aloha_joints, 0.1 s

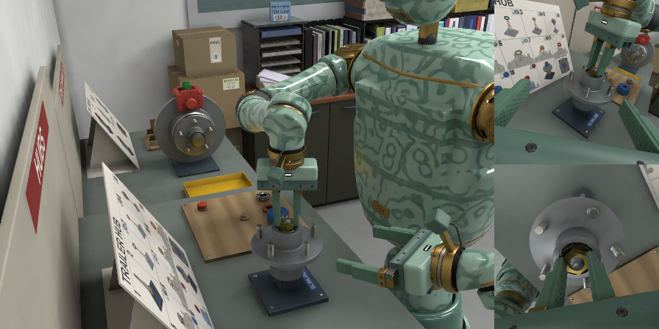R joints 85 0 -72 85 126 -135 -109, 444 58 165, 1 1 -100, 86 -50 0, 25. L joints 2 42 18 119 -90 80 -78, 417 253 203, 39 -90 -18, -92 -40 0, 110. Torso joints 334. Base. Camera 862 765 664, -39 -82 -42, -90 44 -4
[0.027, 0.738, 0.309, 2.078, -1.566, 1.401, -1.355, 1.00, 1.485, 0.001, -1.255, 1.485, 2.193, -2.348, -1.900, 0.23, 0.334, 0.000, 0.000, 0.000]

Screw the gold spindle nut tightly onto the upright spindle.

[0.028, 0.738, 0.308, 2.078, -1.566, 1.401, -1.354, 1.00, 1.568, 0.024, -1.357, 1.487, 2.192, -2.200, -1.470, 0.00, 0.334, 0.000, 0.000, 0.000]
